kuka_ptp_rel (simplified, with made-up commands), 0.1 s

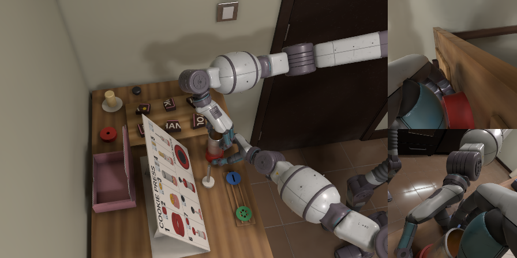R joints 78 22 -41 56 84 -108 -93, 795 -181 991, 0 -2 -100, -51 86 -2, 56, tips 22 14 153, 30 91 154, 6 90 154. L joints 79 21 -90 84 28 -15 -30, 798 -183 888, 84 -22 -50, 25 97 0, 63, tips 22 -15 153, 30 -98 155, 5 -98 154. Torso joints 525. Base. Camera 1018 531 2022, -11 -59 -80, -98 18 0

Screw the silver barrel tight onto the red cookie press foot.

R: PTP_REL {A1 -0.07, A2 0.04, A3 0.05, A4 0.12, A5 -0.01, A6 0.14, A7 0.27}
R: GRIP(51.7)
R: SET_index({index_x 0.0, index_y -0.9, index_z 0.0})
R: SET_middle({middle_x 0.0, middle_y -1.6, middle_z 0.0})
L: GRIP(47.9)
